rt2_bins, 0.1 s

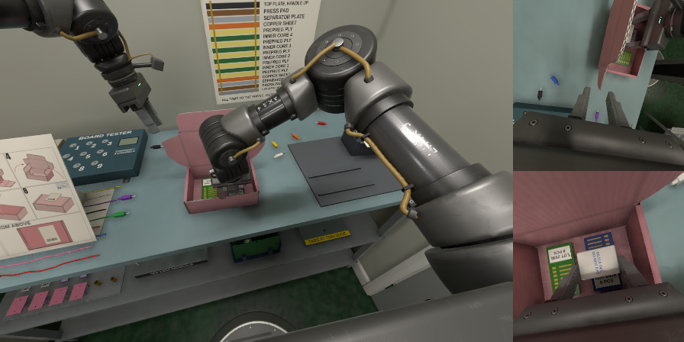R 544 -7 43, 47 0 -88, 0 -100 0, 69. L 632 182 232, -6 -21 -98, -100 0 6, 30. Base. Head -10 47. Camera 129 -14 541, 67 -12 -73, -17 -98 0

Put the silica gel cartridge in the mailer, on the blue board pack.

0 128 128 126 128 128 128 106 128 128 128 128 128 128 186 128 128 128 128 128
